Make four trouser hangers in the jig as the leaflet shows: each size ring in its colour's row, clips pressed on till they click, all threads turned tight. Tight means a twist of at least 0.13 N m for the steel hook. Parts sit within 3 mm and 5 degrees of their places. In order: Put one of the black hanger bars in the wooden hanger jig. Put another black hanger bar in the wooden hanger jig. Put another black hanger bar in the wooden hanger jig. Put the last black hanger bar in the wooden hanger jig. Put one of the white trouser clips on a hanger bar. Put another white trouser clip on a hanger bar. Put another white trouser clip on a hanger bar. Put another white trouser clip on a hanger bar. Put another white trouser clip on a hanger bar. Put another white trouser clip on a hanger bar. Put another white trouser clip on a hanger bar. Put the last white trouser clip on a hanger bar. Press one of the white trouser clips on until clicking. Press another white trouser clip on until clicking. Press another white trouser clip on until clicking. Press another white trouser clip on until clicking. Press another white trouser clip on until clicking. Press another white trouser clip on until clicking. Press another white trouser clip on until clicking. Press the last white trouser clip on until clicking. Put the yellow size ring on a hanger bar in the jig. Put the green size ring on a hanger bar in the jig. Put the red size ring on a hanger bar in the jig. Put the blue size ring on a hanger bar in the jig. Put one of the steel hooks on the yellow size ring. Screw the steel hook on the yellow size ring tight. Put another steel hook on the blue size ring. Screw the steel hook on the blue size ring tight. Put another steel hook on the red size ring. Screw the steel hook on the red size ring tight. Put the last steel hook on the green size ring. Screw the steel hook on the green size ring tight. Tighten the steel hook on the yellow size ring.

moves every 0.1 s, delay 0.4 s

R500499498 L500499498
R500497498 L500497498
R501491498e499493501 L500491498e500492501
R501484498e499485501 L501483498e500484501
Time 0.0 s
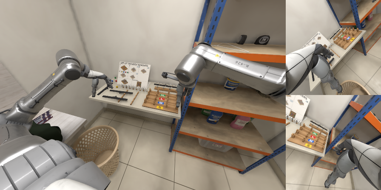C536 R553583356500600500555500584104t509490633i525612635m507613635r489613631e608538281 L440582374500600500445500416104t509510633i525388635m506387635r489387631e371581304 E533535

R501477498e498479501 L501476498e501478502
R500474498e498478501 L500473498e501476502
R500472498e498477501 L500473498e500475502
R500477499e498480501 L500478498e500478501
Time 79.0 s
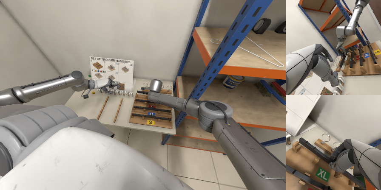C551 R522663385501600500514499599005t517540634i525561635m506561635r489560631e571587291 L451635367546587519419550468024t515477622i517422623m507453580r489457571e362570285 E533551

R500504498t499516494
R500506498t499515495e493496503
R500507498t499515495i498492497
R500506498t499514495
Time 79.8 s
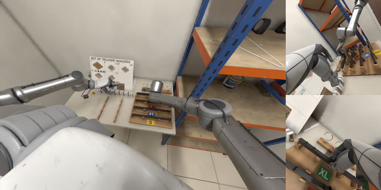C551 R522667385500600499509501600005t517540634i525561635m506561635r489560631e570585292 L451635367546587519419550468024t515477622i517422623m507453580r489457571e362570285 E533551

Rt499515495
Rt499516495i499491497
Rt499516495
Rt499516495
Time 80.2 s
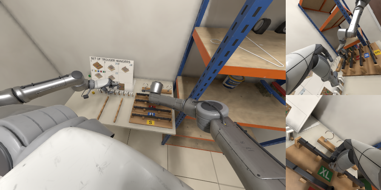C551 R522669385500600499509501600005t517539634i524561635m506561634r489560631e568587291 L451635367546587519419550468024t515477622i517422623m507453580r489457571e362570285 E533551

Rt499514495i499492497m500497499
Rt498512496i499493498
Rt498510497i499495498m500498499
Rt498509497r500498499 Le502515494
Rt498508497i500496498m500499499 Le504528487
Rt498509497i500495498 Le507537483
Rt498513496i499493498m500498499 Le510542482
Rt499520493i498490496m500495498 Le514545483
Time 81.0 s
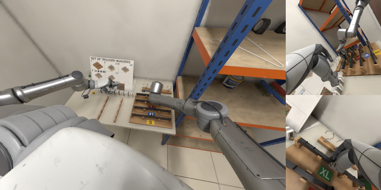C551 R522669386500600499509501600005t517539634i525561635m507561635r489560631e568587291 L451635367546587519419550468024t515477622i517422623m507453580r489457571e362570286 E533551

Rt500524491i498487495m500494498r500497499 Le519547484
Rt500522491 Le522545486
Rt499520493i498489496m499495499 Le515528493
R500501498t499518494i498490497m499496499
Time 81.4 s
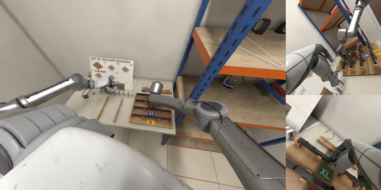C551 R522669386500600499509501600006t517539634i525561635m507561634r489560631e568587291 L451635367546587519419550468023t515477622i517422623m507453580r489457571e365584279 E533551

Rt499516495i499491497
Rt498513496i499493498m500497499r500498499
Rt498509497i499495498m500499499
Rt498509497r500499499 Lt500501501i500499501m500500501
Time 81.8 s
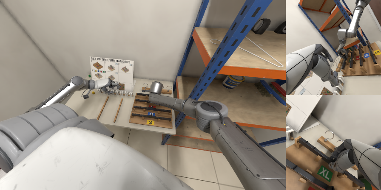C551 R522670386500600499509501600005t517540634i525561635m507561635r489560631e568587291 L451635368546587519419550468023t515477622i517422623m507453580r489457571e372600273 E533551

Rt498509497 Lt499504505i500493506m499499509
Rt498509497i500495498 Lt497515511i502481512m498491531
Rt498509497r500499500 Lt495526511i504473510m499462549
Rt498509497 Lt495526506i506479505m500445543
Rt498509497 Li506490501m502447523
Rt498509497 Lt499508498i505494499m502468505
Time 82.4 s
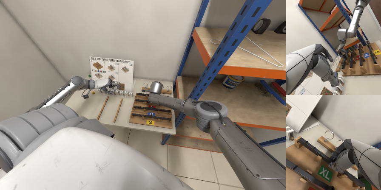C551 R522670386500600499509501600006t517539634i524561635m506561635r489560631e568587291 L451635368546587519419550468026t515478624i517419626m507453582r489457571e372600273 E533551

Rt498509497 Lm501486500
Rt498509497
Rt499506498i499497499 L502501501499497501500t501496500i500502500m500503499
Rt500501500i500499500m500499500r500499500 L507507507496491503500t501492501i500506501m500508500
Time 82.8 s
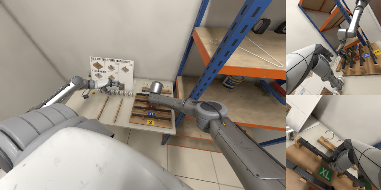C551 R522670386500600499509501600006t517539634i525561635m506561634r489560631e568587291 L451635368546587519419550468094t509506634i523391636m506402636r489457571e372600273 E533551

R501500498500501500500t500499500i500501500m500501500r500501500 L512513513494485505500t502490501i500509500m500510500
R501501498500500500500 L517517517492480507500t502490500i500509500m500511500
Rt500499500i500501500m500502500r500502500 L520519519491477508500t502489500i500510500m500511500
Rt500499500i500501500r500502500 L524520522491474508500t502490500i500510500m500511500
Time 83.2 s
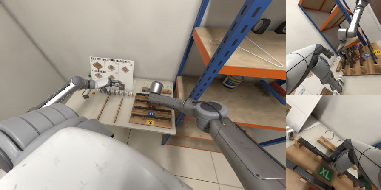C551 R522670386500600499509501600006t517539634i525561635m506561634r489560631e568587291 L451635368546587519420549467104t509509633i526389635m507389635r489457571e372600273 E533551

R501496498500501500500t499496500i500505500m500504500r500504500 L525523525490471509500t502490500i500511500m500511500
R501484498t499493500i500508500m500508500r500510500 L526524527489470510500t502489500i500510500m500511500
R500471497500499500500 L525524527489471510500t502490500i500510500m500511500
R501465492500499500500m500505501e520478506 L522520523491475509500t502490500i500511500m500511500
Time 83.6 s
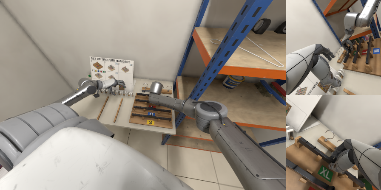C551 R522670385500600499509501600009t516537634i525563635m506562635r489561631e568588291 L456643375532593517428536441078t511495634i525401636m507403635r489457571e375603278 E533551

R502465484501501500500t500498500e526479503 L518517519492479508500t501491500i500511500m500505500
R502476470503502499500e531489497 L515515515494482507500t500498500i500505500m500505500
R503488456504503499500 L513514513495485506500t500498500i500504500
R504496447504503499500 L510516508496489504500m500501500
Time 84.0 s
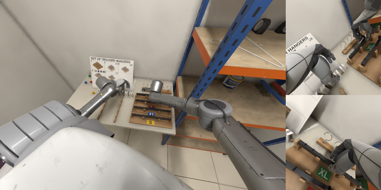C551 R522664385500600499509501600022t515531634i525570635m506570635r489570631e571584292 L465654386514599510456515412051t513482634i525414636m507417635r489457571e401628287 E533551

R505499443504504499500e531511483 L506516504498494503500t501487497i499509498m500506498r500500498
R505500440505504498500e527512483 L502511501t500499500i500501500m500501500r499500500
R505500439505504498500e523513483 L500503500t500496499i500502499m500503499r499500500
R505501440504505498500e518515483 L500500499500499500500t499504502i501496501m500497501r500500501
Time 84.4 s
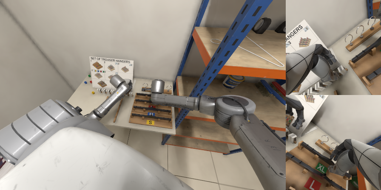C551 R523654374501600503512497599025t515530634i525571635m506572636r489572631e585579290 L471662393502600502481502402036t514476634i525423636m507424635r489457571e419634296 E533551

R505501441504505498500e515517483
R505501440505504498500e512518483 Lm500498501
R505501440505504498500e509520482 Lt500501500
R508501440505505498500e507520482 L500498498
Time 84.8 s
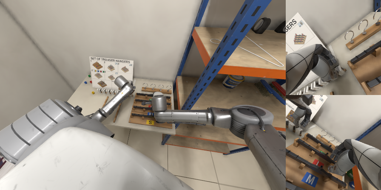C551 R525653350504599512517488598025t515530634i525571635m506572636r489572631e598584283 L472667395500600500486500401028t515471633i525428635m507427635r489457571e422636297 E533551

R510501441505505497500e507521481
R517501444506506497500e509521478
R525501447507506497500e513518475
R533502451508507497500e520519467
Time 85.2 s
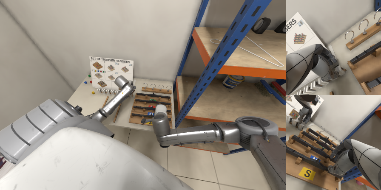C551 R527653326507598520523479595025t515530634i525571635m506572636r489572631e603592275 L472667395500600500487500401032t515473635i526425636m507425635r489457571e423636297 E533551

R540502457508507497500e526525450
R544503462508507497500e531525436
R547504465509507497500e532519428
R550507471508507497500e532509425
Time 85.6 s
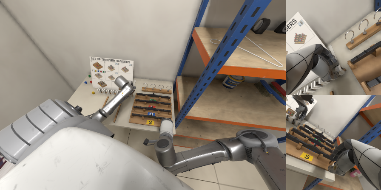C551 R535653303512595529530469590025t515530634i525571635m506572636r489572631e608601266 L472667395500600500487500401032t515473634i526425636m507425636r489457571e423636298 E533551

R552511478506505497500e532499424
R554516488505503498500e530487435
R553519496503502499500e528476457
R552520503e524470476
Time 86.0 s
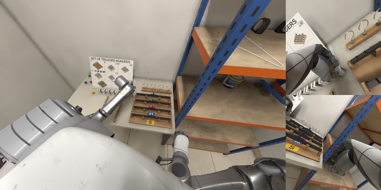C551 R553653288518590539538457582025t515530634i525571635m506572636r489572631e620610241 L472667395500600500487500401032t515473634i526425636m507425636r489457571e423636298 E533551

R549520507e520470486
R540516506e514477491
R528511504e509485495
R515505501
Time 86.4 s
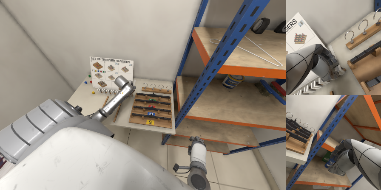C551 R576660283523587544541451577025t515530634i525571635m506572636r489572631e633605215 L472666396500600500487500401032t515473634i526425636m507425636r489457571e423636298 E533551

hold
hold
hold
hold
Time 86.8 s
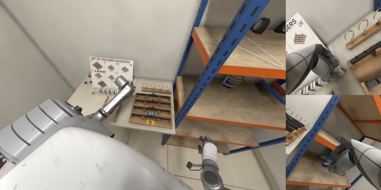C551 R593667286523587544541451577025t515530634i525571635m506572636r489572631e640595210 L472667395500600500487500401032t515473634i526425636m507425636r489457571e422636298 E533551

hold
R499500499
hold
R498500500 L499499500
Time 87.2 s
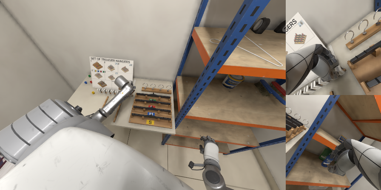C551 R594667286523587544541451577025t515530634i525571635m506572636r489572631e640594210 L472667395500600500487500401032t515473634i526425636m507425636r489457571e423636298 E533551

hold
hold
hold
L499507499501501500500
L499514499
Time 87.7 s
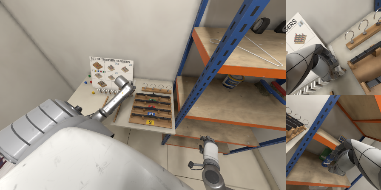C551 R594668286523587544541451577025t515530634i525571635m506572636r489572631e640595210 L472666396500600500487500401032t515473634i526425636m507425636r489457571e423636298 E533551

L500517499
L500514499
L500509499
L500504499
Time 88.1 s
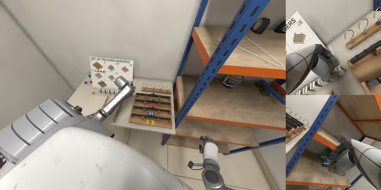C551 R594668286523587544541451577025t515530634i525571635m506572636r489572631e640595210 L472669396500600500486500401032t515473634i526425636m507425636r489457571e422636298 E533551

hold
L499500499
hold
hold
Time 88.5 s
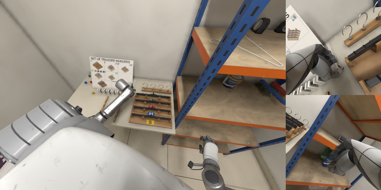C551 R594668286523587544541451577025t515530634i525571635m506572636r489572631e640595210 L472674396500600500486500401032t515473634i526425636m507425636r489457571e423637296 E533551

hold
L500499499500501500500t501496500i500505500m500504500
Lt501495500i500506500m500505500
Lt501495500i500506500m500506500
Lt500496499i500503499m500503499
Lt502481494i498510497m500509496r500500498
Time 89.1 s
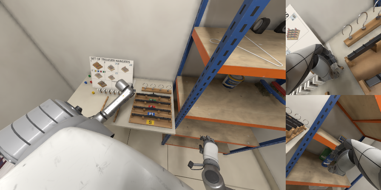C551 R594668286523587544541451577025t515530634i525571635m506572636r489572631e640595210 L472674396500600500486500401032t515473634i526426636m507425636r489457571e423637296 E533551

L499497499t503469488i497516494m499514493r500500497
L499486499t504467486i497518494m499516493r500500497
L499474499500499500500t503467486i498518493m499516493r500500497
L500470499t503469487m500515494r500500497
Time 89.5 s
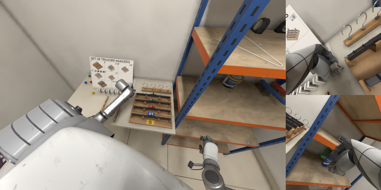C551 R594668286523587544541451577025t515530634i525571635m506572636r489572631e640595210 L472674396500600500485500401020t516468634i526432635m507431635r489457571e423637296 E533551

L501472497t502473489i498515494m500513494r500500497
L502475493t501478492i498511496m499510496r500499497
L503478487t501484495i498508498m499507498r500499497
L506484475t500488496i499506498m499505498r500499497
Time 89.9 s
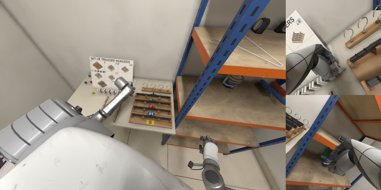C551 R594668286523587544541451577025t515530634i525571635m506572636r489572631e640595210 L472667396500600501486500401016t516465633i526433635m507433634r489457567e422636297 E533551

L510490464t500491498i499505499m500504499r500499497
L512494457t499494499i500505499m500503499
L513496454t500492497i499506498m500504498r500499499
L513496451t500490497r500498499
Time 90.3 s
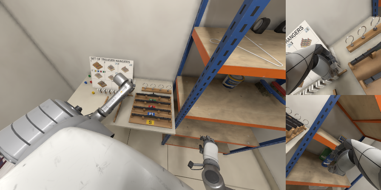C551 R594668286523587544541451577025t515530634i525571635m506572636r489572631e640595210 L473658392500600501486501401017t516465634i525432635m507432635r489456563e422635298 E533551

L514497449t500492498i499504499m499503499
L514498449t500488497i499506499m499505499
L514498449t501479493i499510497m499509497r500501501
L514500449t501478493i499511496m500510496r500501501
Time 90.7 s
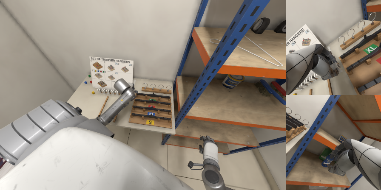C551 R594668286523587544541451577025t515530634i525571635m506572636r489572631e640595210 L478655374500600501486501401018t516467634i526433635m507432635r489454561e422639288 E533551

L513503452t501481494m500509496
L511505461t500484495i499508497m500507497r500499499
L508506472t500487496i499507498m500506497e500499479
L504504485t500488497i499506499m500505498e498498490
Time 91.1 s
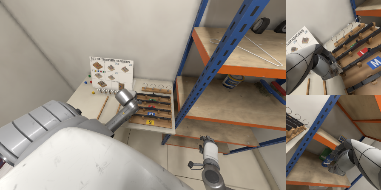C551 R594668286523587544541451577025t515530634i525571635m506572636r489572631e640595210 L484654352500600501486501401017t516466634i526433635m506433635r489454561e424642273 E533551

Lt499489497e499500497
L499500499t499489497
Lt499491498i499505499m499504499
Lt499493498i499504498m499503499
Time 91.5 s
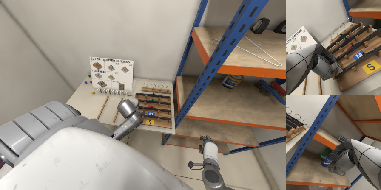C551 R594668287523587544541451577025t515530634i525571635m506572636r489572631e640595211 L488656338500600501486501401018t516466634i526433635m507433635r489453560e425643261 E533551

Lt499495499i499503499m500502499r500501501
L499500499t499497499i499502499r500501503
L499502499501499498500t499495499r500502504
L500504499502498497500t499493498i500504499m500503499r500501502
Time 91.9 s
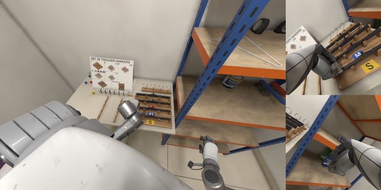C551 R594668287523587544541451577025t515530634i525571635m506572636r489572631e640595211 L489657337500600500486500401018t516467634i526433636m507432635r489453560e425643260 E533551

L499508499501498497500t500490498i500505499m499504499
L499511500t500489497m499505499r500499498
L499514500t500489497
L499516500t499492498m500504499r500499498
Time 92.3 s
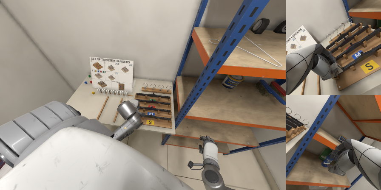C551 R594668287523587544541451577025t515530634i525571635m506572636r489572631e640595211 L489657337501600501487501401019t516468634i525433635m507432635r489455563e425643259 E533551

L499516499t499495499i499504499m500503499
L499513499t499496499i499503499m500502499r500500501
L499510499t499497499i499502499r500501503
L499507499t499497499m500501499r500502504
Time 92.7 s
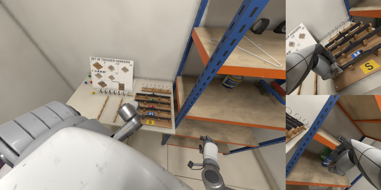C551 R594668287523587544541451577025t515530634i525571635m506572636r489572631e640595211 L489662338503600502488502401018t516467634i526433636m506432635r489454562e424642255 E533551

L499504499t499498500r500501504
Lt499495499m500502499
Lt499491498i500505499m500504499r500500501
Lt500489497i499506499m500505499r500499497
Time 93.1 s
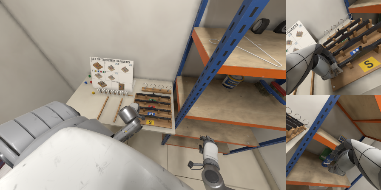C551 R594668287523587544541451577025t515530634i525571635m506572636r489572631e640595211 L489668338503600502488502401019t516468634i526433635m507432635r489454563e423642253 E533551

Lt499491498i499505499
Lt499493498i499504499m500504499
Lt499496499i500503499m500502499r500500499
Lt500498500i500501500m500501500r500500501
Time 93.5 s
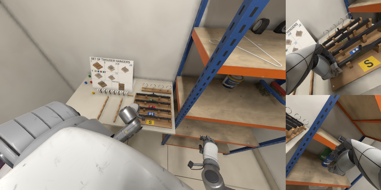C551 R594668287523587544541451577025t515530634i525571635m506572636r489572631e640595211 L489669337503600502488502401019t516467634i526433636m507432635r489455566e423642252 E533551

L499499500501501500500t500500499i500499500m500499500
Lt500501500
L499500499500500500500i500499500m500499500
Lt500501500i500499500m500499500
L499497500t500503500i500497500m500497500
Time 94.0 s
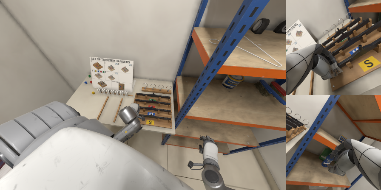C551 R594668287523587544541451577025t515530634i525571635m506572636r489572631e640595211 L489669338503600502488502401020t516467634i526432636m507432636r489454563e423642252 E533551

L499487500t499505500i500494500m500495500r500501502
L498477502r500502504e503503512
L495477509r500501505e502503519
L491484518r500501505e499502524
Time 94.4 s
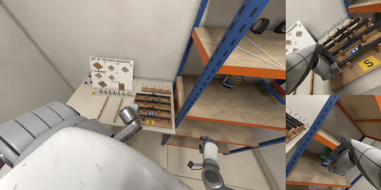C551 R594668287523587544541451577025t515530634i525571635m506572636r489572631e640595211 L489669337503600502487502401022t515469634i526431636m507430636r489454564e423642252 E533551

L487492527e496500526
L483498534500500501500e493498529
L480501541e490495532
L477501546500500501500
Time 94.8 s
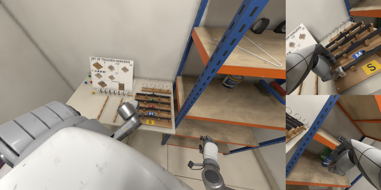C551 R594668287523587544541451577025t515530634i525571635m506572636r489572631e640595211 L488660340503600502487503401032t515473634i526425636m507426636r489456569e423642257 E533551

L476502548
L476503548500500500500
L477504548500501500500
L477504547
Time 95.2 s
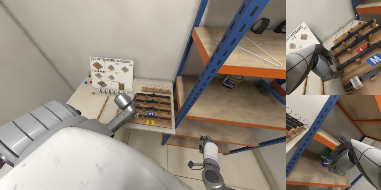C551 R594668287523587544541451577025t515530634i525571635m506572636r489572631e640595211 L481660356502600501487502401032t515473634i526425636m507426636r489456571e420641269 E533551

L479505542501500501500
L482505536
L487504527501500501500
L491503518
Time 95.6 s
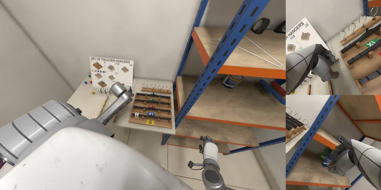C551 R594668286523587544541451577025t515530634i525571635m506572636r489572631e640595210 L471662377502600500486500401032t515473634i526425636m507425636r489456571e416638283 E533551

L493502513
L494503511
L495505510500500500500
L495506509
